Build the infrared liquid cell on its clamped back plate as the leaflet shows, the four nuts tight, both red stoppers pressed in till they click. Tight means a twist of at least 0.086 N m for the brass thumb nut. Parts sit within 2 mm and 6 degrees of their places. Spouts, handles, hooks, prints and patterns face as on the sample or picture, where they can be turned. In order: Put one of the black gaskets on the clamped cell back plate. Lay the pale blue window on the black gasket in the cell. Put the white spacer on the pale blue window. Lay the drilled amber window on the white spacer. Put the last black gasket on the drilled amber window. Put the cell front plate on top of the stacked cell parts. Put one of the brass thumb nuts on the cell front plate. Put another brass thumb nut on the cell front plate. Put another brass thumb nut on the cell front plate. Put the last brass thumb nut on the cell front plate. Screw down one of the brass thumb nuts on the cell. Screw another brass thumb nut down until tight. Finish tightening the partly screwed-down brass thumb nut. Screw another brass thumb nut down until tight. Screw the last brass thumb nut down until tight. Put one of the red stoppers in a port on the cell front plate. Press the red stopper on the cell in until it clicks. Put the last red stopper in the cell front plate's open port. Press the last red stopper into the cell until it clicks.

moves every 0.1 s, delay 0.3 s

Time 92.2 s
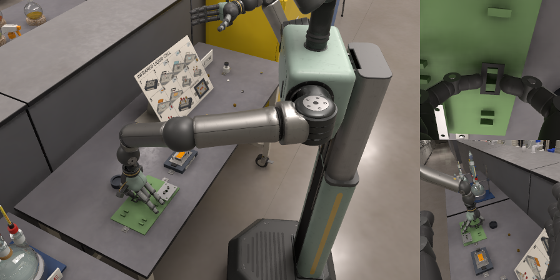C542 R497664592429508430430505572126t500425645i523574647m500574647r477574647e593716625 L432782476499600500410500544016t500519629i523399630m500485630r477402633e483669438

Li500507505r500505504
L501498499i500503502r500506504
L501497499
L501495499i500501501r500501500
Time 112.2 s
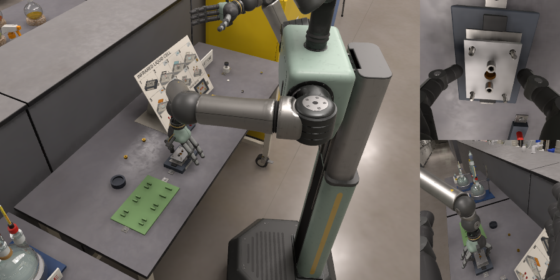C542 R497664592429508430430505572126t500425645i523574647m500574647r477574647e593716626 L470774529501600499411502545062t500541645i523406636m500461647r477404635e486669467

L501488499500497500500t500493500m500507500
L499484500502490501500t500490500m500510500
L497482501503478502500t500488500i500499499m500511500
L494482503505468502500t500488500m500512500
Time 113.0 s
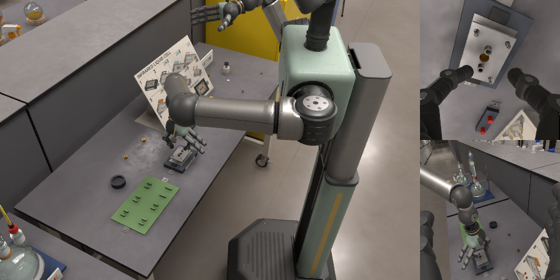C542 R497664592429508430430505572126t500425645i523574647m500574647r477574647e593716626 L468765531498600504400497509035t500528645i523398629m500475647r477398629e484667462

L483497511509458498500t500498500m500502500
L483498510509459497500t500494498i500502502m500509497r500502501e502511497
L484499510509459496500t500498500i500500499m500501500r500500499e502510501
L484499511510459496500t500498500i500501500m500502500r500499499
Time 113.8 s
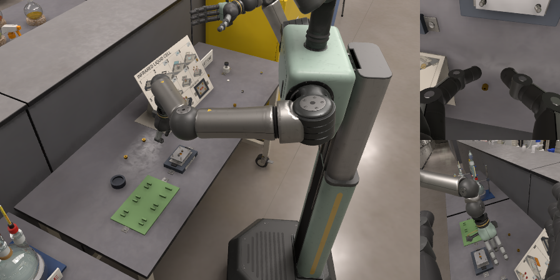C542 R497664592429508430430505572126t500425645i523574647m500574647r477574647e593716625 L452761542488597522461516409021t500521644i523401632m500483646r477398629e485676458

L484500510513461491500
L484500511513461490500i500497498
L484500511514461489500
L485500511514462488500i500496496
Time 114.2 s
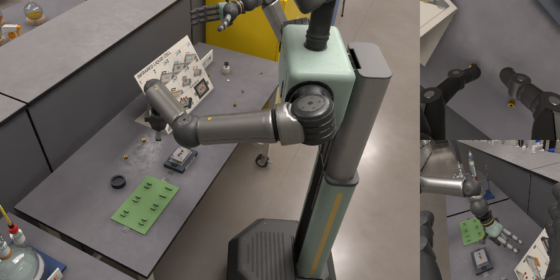C542 R497664592429508430430505572126t500425645i523574647m500574647r477574647e593716625 L444761547484594531520534408021t500520645i523401632m500482647r477398629e487684458

L484501510514462488500i500498498e506512507
L484503510515463487500
L484506510516464486500
L486511509516465485500
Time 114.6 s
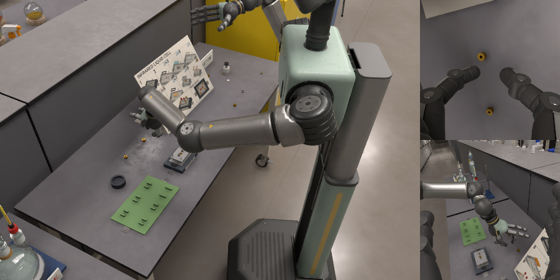C542 R497664592429508430430505572126t500425645i523574647m500574647r477574647e593716625 L437762552480590539573541445022t500520645i523398630m500481647r477398629e489691460

L488515508516465485500
L492517506515467485500
L496518503514471486500
L498516500511478489500
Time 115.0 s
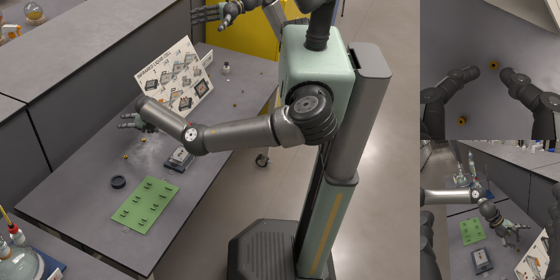C542 R497664592429508430430505572126t500425645i523574647m500574647r477574647e593716625 L429765557475584548596528501022t500520645i523398629m500481647r477398629e493697463

L500513499507486494500
L501508500504493497500
L502504499
hold
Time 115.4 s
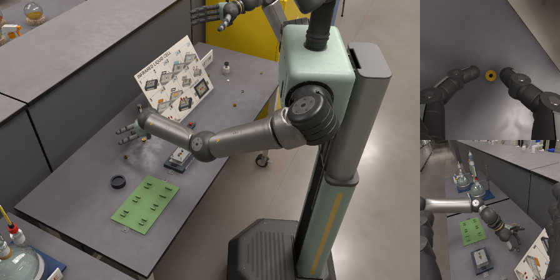C542 R497664592429508430430505572126t500425645i523574647m500574647r477574647e593716625 L426773559471580553590504543022t500520645i523398629m500481647r477398629e499707465

hold
L501498499
hold
hold
L501498499
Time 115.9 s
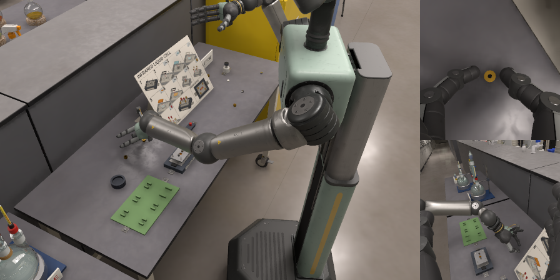C542 R497664592429508430430505572126t500425645i523574647m500574647r477574647e593716625 L427775559471579554589502545022t500520645i523398629m500481647r477398629e500708465

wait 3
L502504499
L502510498
L502512498
L501510498
L501505498
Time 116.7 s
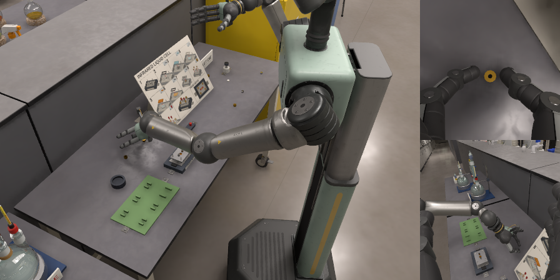C542 R497664592429508430430505572126t500425645i523574647m500574647r477574647e593716625 L427776559471579554589502545022t500520645i523398629m500481647r477398629e500708465

hold
L502500499
Lt500498500m500502500
Lt500495500m500505500
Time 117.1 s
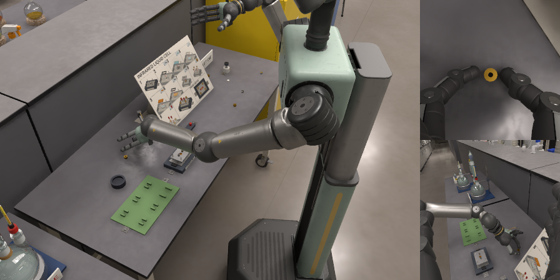C542 R497664592429508430430505572126t500425645i523574647m500574647r477574647e593716625 L427780559471579554589502545021t500520645i523398629m500481647r477398629e501708467

hold
Lt500495500m500505500
Lt500495500m500505500
Lt500495500m500505500
Lt500498499m500504498r500500501
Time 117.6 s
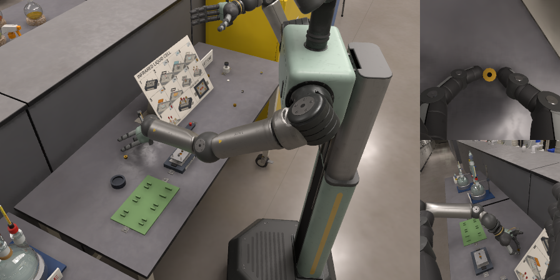C542 R497664592429508430430505572126t500425645i523574647m500574647r477574647e593716625 L427780559471579554590502545014t500517645i523398629m500485647r477398629e501708467

Lt500495498i500505504m500508496r500502502
Li500506505r500506505
Lt500493498i500506505m500509497r500506505
Li500506505r500506505
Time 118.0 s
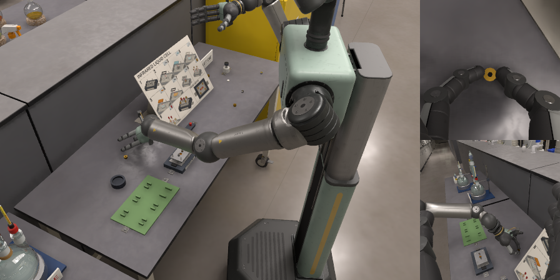C542 R497664592429508430430505572126t500425645i523574647m500574647r477574647e593716626 L427780559471579554590502544011t500516645i523398630m500487647r477397629e501708467

Li500506505r500506505
Li500507505m500508497r500507505
Li500506504r500507505
Lr500507504
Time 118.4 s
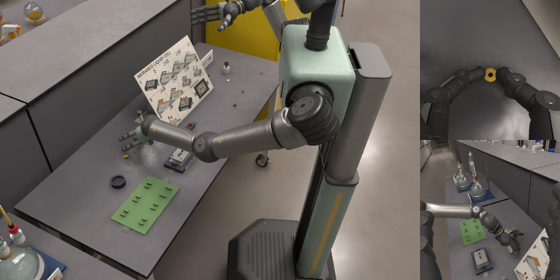C542 R497664592429508430430505572126t500425645i523574647m500574647r477574647e593716626 L427780559471579554590502544010t500516645i523405635m500488646r477404634e501708467

Li500504502r500507504
hold
L501499499i500504502r500507504
L501497499i500504502r500507504
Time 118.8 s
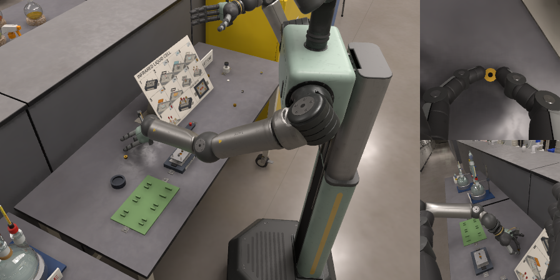C542 R497664592429508430430504572126t500425645i523574647m500574647r477574647e593716625 L427780559471579554589503545010t500515645i523413641m500488647r477411639e501708467

L501495499e497495500
L502493499
L501492499t500495498m500507498
L501492499t500496498i500498499m500505498r500498499
L501494499i500496498r500495497
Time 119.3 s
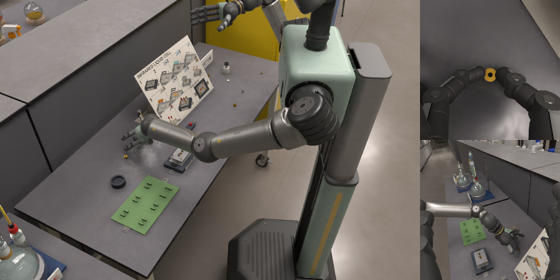C542 R497664592429508430430505572126t500425645i523574647m500574647r477574647e593716625 L427779559471579553589503545010t500515645i523416642m500487647r477416642e500708466

Li500495497r500494497
L501498499i500495497r500495497
hold
L501497499
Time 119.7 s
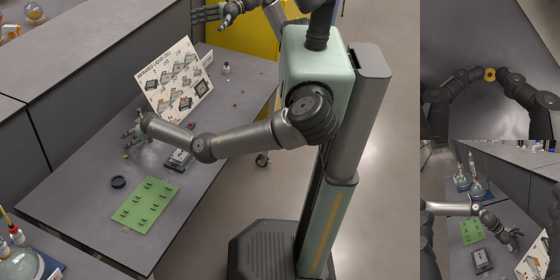C542 R497664592429508430430505572126t500425645i523574647m500574647r477574647e593716625 L427777559471579554589502545011t500515645i523414641m500487647r477414641e500707465

L501491499
L503484498500502500500
L508476495500504500500
L516471491500506500500
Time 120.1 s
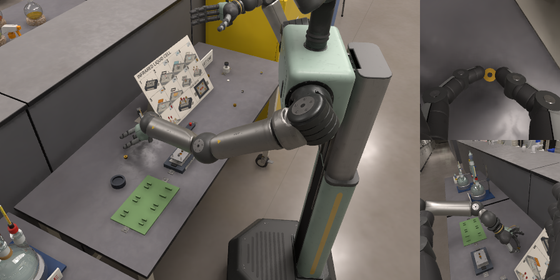C542 R497664592429508430430505572126t500425645i523574647m500574647r477574647e593716625 L427776559471579554589502545011t500515645i523411639m500487647r477411639e499707465

L528473484500507499500
L538481479500509499500e503513466
L544490476500510499500m500507498e507515464
L546496476501510499500t500495498m500508497r500501500e511516466
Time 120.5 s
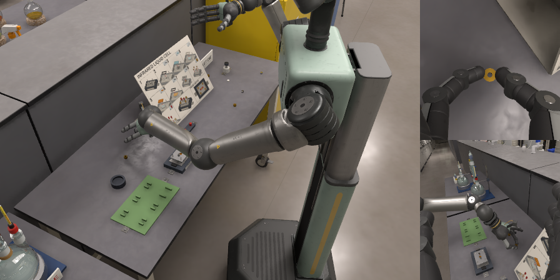C542 R497664592429508430430505572126t500425645i523574647m500574647r477574647e593716625 L432766556474579555592503539011t500515645i523411639m500487647r477410639e498708459

L546499476501509499500i500502501r500502501e513516468
L546501476500509499500t500494498i500504502m500509497r500504502
L541502479500508499500i500505503r500504503
L534505482501507499500i500504503r500504503
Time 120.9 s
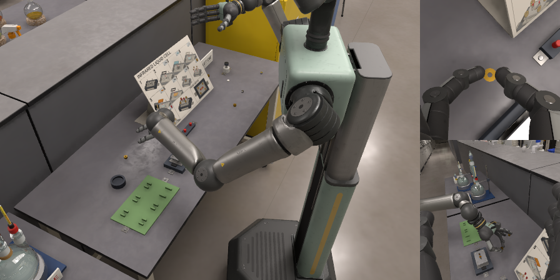C542 R497664592429508430430504572126t500425645i523574647m500574647r477574647e593716625 L451762546483579558597502526010t500515645i523411639m500487647r477411639e502715443

L523508487501505500500i500503502r500504502
L513510493500503500500t500496499i500501500m500507498r500501501
L506507497t500497499i500498498m500506498r500497498
Li500495497r500495497
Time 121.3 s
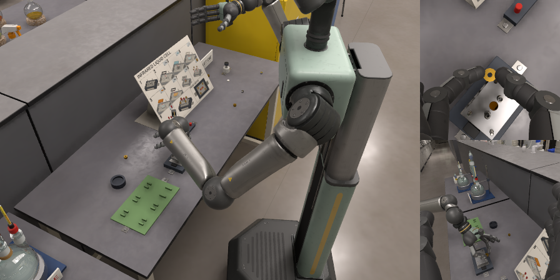C542 R497664592429508430430505572126t500425645i523574647m500574647r477574647e593716625 L467764538489579560599502515010t500515645i523416642m500487647r477416642e510722430

Li500495497r500495497
Li500496498
hold
L500499500
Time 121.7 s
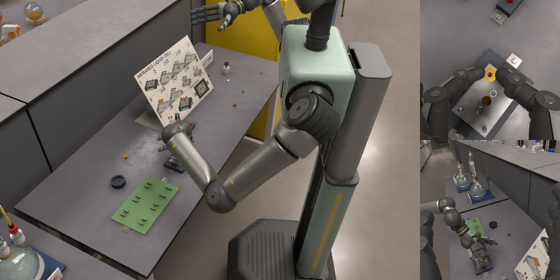C542 R497664592429508430430505572126t500425645i523574647m500574647r477574647e593716625 L469766537490579560599502514011t500515645i523413640m500487647r477413640e510723429

L499500501500500501500
L499502500i500499499r500499499
L500503499
L501504499
L501504499
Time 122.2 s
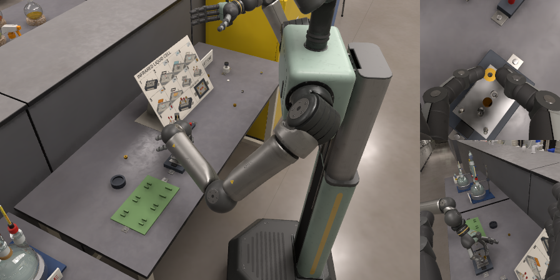C542 R497664592429508430430505572126t500425645i523574647m500574647r477574647e593716625 L468767538489579560599503514011t500515645i523410639m500487647r477411639e510723429

L501503499
L501503499
hold
hold
